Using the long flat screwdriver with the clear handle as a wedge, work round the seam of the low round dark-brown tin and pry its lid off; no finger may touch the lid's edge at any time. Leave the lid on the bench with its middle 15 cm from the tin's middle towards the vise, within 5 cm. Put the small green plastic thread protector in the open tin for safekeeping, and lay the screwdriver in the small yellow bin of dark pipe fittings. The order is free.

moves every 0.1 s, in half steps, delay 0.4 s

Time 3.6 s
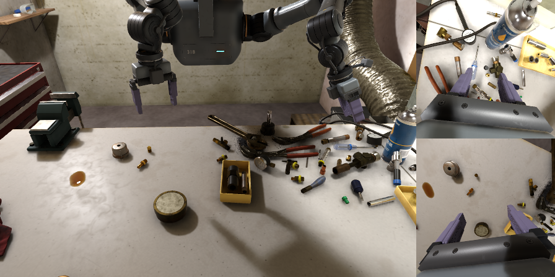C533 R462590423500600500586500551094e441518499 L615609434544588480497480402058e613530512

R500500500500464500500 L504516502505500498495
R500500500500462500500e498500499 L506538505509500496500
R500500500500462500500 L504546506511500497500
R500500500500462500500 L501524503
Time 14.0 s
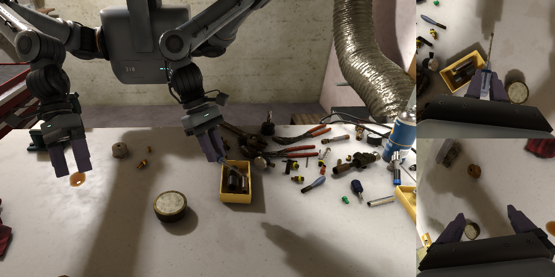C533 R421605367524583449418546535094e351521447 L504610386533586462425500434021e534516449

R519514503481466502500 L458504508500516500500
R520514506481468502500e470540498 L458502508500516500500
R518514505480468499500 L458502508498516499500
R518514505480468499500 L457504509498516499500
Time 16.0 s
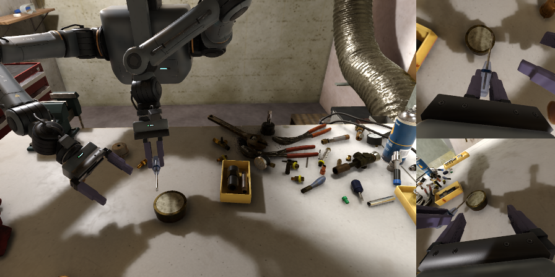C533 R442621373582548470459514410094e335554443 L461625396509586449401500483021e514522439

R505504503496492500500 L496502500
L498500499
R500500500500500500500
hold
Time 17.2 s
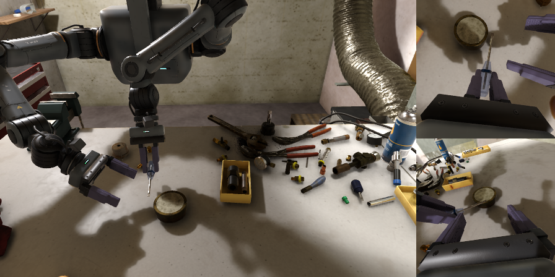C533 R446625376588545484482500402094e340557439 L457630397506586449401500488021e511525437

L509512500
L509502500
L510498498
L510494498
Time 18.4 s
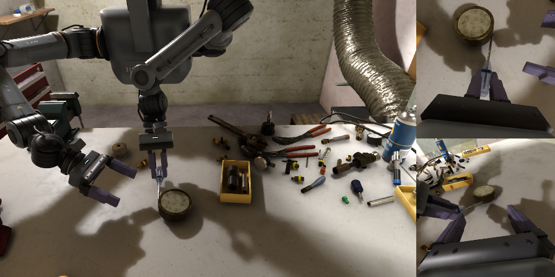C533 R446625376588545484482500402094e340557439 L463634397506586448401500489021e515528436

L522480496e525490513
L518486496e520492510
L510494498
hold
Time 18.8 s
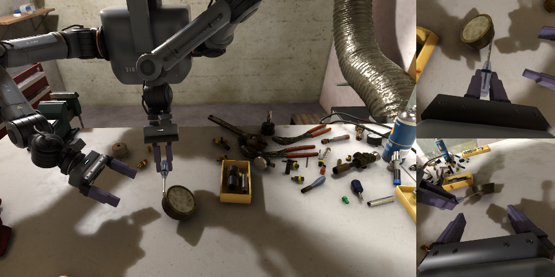C533 R446625376588545484482500402094e340557439 L467628396506585448401500489021e521523440

hold
R516506499498500499500
R534512495497502496500
R555520494497504492500
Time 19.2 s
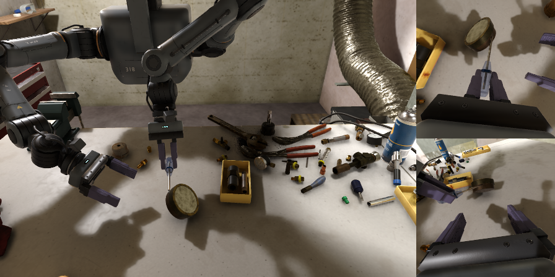C533 R446625376588545483482500402094e340557439 L471625395506585448401500489021e525521442

R567526492497506492500
R573528493497504492500
R568524490496504494500
R559520490497504496500e548524484
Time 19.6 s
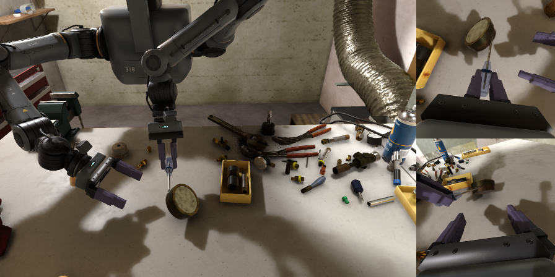C533 R451626375588543482481499402094e342559438 L471625395506585448401500489021e525521442

R552516491e547516488
R545514492e540514492 L502498501
R539510491
R530512493
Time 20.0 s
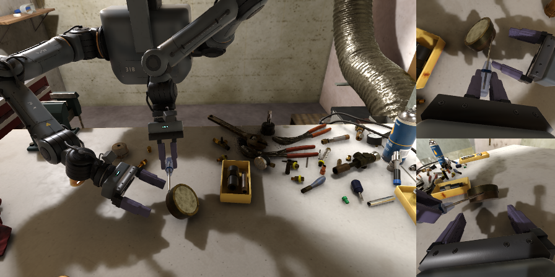C533 R467632373590538479477498403094e353568433 L471625395506585448401500489021e525521442

R525506495
R518504496
R513502497
R505502498
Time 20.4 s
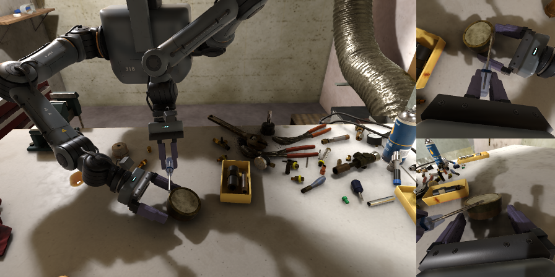C533 R476635370590538478477498403094e363572431 L471625395506585448401500488021e525521442

hold
hold
hold
R487496503
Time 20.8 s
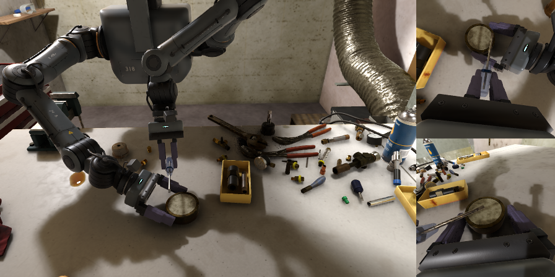C533 R480636370590538478477498403094e367573430 L471625395506585448401500488021e525521442

R471492508 L498500499
R449486512 L493502501
R432478514 L487506503
R420466515502496505500 L479512502
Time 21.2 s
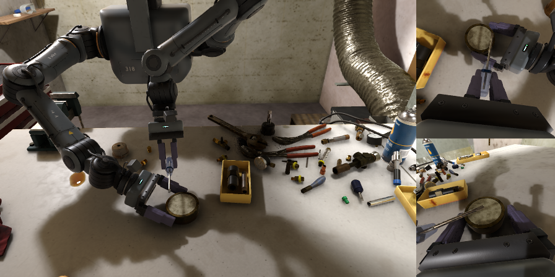C533 R480636370590538478477498403094e367573430 L471625395506585448401500489021e525521442

R419460512504494509500 L473516504
R433462508506494510500 L476512503
R452472507504494509500e473456513 L485508503
R478484504502496505500 L495504502
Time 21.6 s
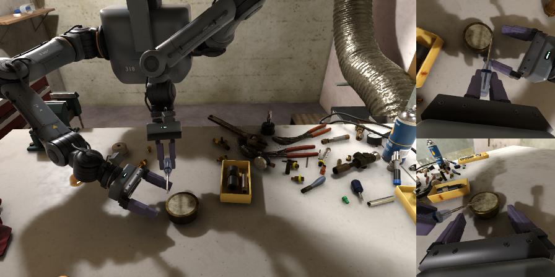C533 R467632373590539478477498403094e357569432 L469626396506585448401500488021e524521441

R493494501
hold
L500500500
L500502500
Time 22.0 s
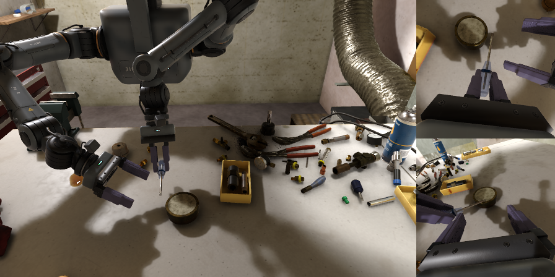C533 R454625375588545483481499402094e346559436 L465628396506585448401500488021e518523439

L500510500
L502520501
L504534500
L505542498
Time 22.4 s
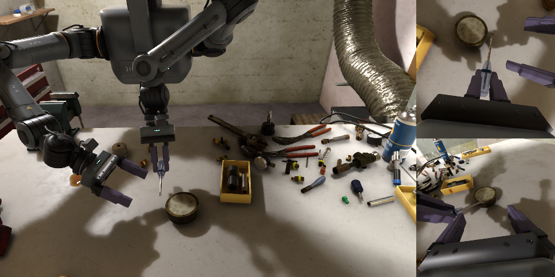C533 R454624375588545483481500402094e345557437 L465629396506585448401500488021e518524439

L507536499
L510524498
L513512497
L510502498e515508501
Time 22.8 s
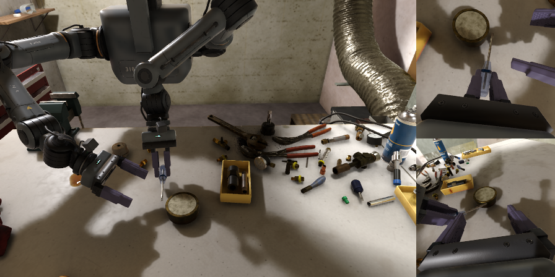C533 R454625375588545483481500402094e345557437 L466635396506585448401500488021e518527437

L507498499e518510500
L510496498e522510500
L513486497e518500505
L510476498
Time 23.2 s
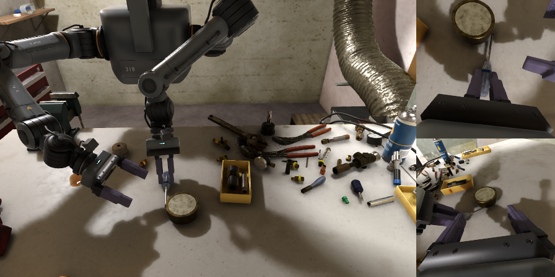C533 R454625375588545483481500402094e345557437 L468639396506585448401500489021e518531435

L513470497
L515470497
L520468497
L520470497
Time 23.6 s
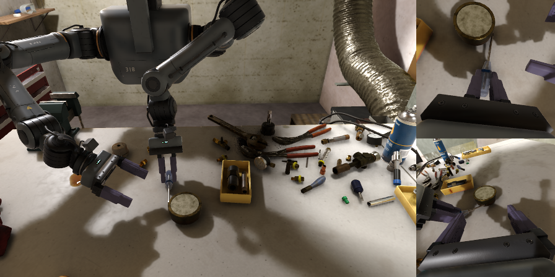C533 R454625375588545483481500402094e345557437 L470637396506585448401500489021e523532436

L522472496
L524476497
L522480496
L518486496
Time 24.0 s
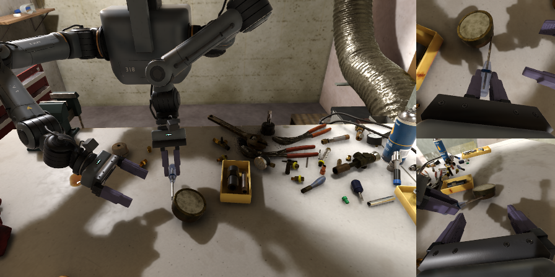C533 R454625375588545483481500402094e345557437 L473630395506585448401500489021e528528439

L510492498
hold
hold
R518506496
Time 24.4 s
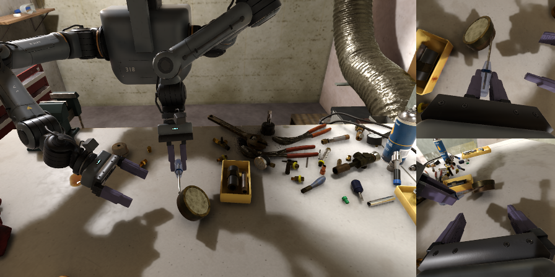C533 R454625375588545483481500402094e345557437 L478626394506585448401500489021e534526442

R539514493499500497500 L501500498
R559522490500500496500
R572526487501500494500 L502500501
R579526487499500493500
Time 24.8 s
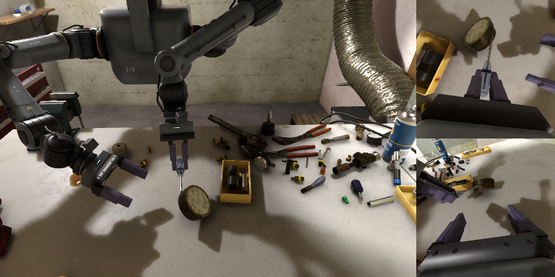C533 R454625375588545483481500402094e345557437 L479625394506585448401500489021e535526443

R576526488498500495500
R560522488500500496500
R543514491 L501498498
R522508496
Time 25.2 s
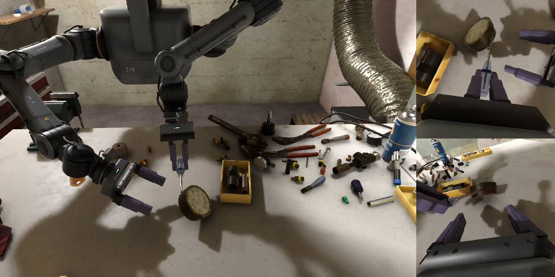C533 R468630372589542484482501402094e355564433 L479625394506585448401500489021e535526443

hold
R498500499
L500500500
R503500499498500499500
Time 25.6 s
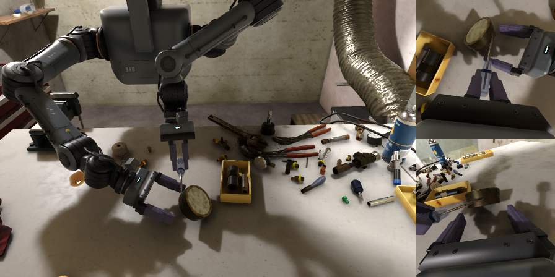C533 R480634370590540484482501402094e367572430 L480625394506585448401500489021e536526443

R513504497
R525508495496500498500
R532508494
R531508496
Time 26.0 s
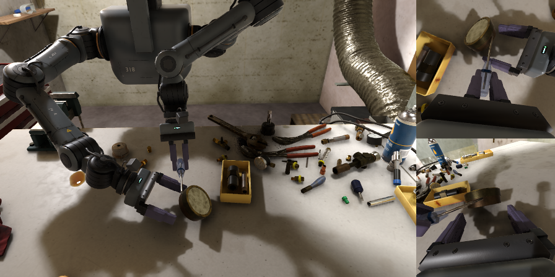C533 R481634369590540484482501402094e368572430 L480625394506585448401500489021e536526443

R524506497
R517504498 L503500499
hold
R503500499
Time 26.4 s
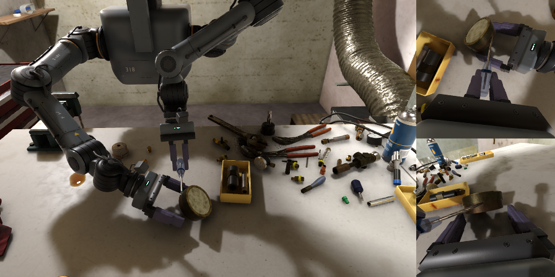C533 R486636368591538483482499402094e373575429 L480625394506585448401500489021e536526443

hold
L500498500
hold
hold
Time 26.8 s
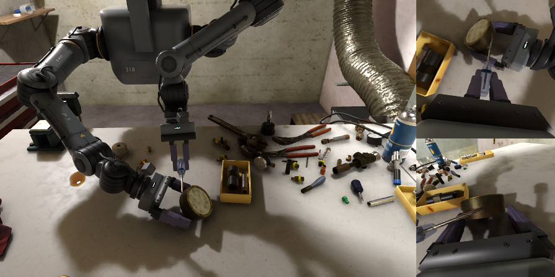C533 R489637368591538483482499402094e376576429 L480625394506585448401500489021e536526443

hold
R500500500499500502460
R500500500499500502460
R500500500500500500460
